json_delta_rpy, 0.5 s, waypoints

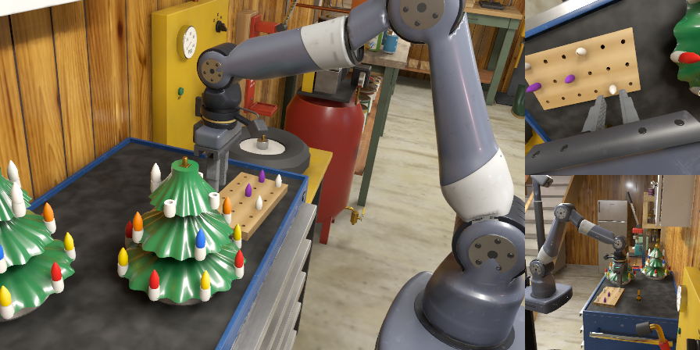R 539 51 70, 0 0 -100, -17 98 0, 24. Base. Camera 89 762 529, 40 -79 -46, -87 -49 9

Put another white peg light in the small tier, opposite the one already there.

{"arm": {"position": {"x": -0.5, "y": 1.4, "z": -34.1}, "rotation": {"roll": -0.1, "pitch": -0.1, "yaw": -0.1}}, "base": {"forward": -0.1, "left": -0.3, "turn_left": 0.0}}
